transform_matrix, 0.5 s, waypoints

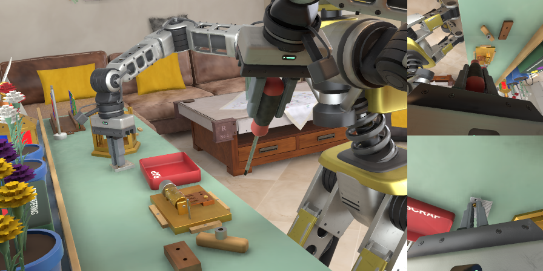R 451 -340 26, -1 0 -100, 54 -84 0, 8. L 328 225 241, -1 -53 -85, 97 -21 13, 29. Base. Camera 648 797 388, -35 -90 -27, -92 38 -9
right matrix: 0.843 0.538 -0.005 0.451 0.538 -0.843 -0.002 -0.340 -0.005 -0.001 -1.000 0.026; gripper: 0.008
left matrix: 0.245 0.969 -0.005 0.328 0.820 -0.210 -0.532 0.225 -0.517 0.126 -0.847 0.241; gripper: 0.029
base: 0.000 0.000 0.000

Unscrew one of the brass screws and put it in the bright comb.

right matrix: 0.843 0.538 0.004 0.451 0.538 -0.843 -0.001 -0.340 0.002 0.003 -1.000 0.026; gripper: 0.013
left matrix: 0.245 0.969 -0.005 0.328 0.820 -0.210 -0.533 0.225 -0.518 0.126 -0.846 0.241; gripper: 0.019
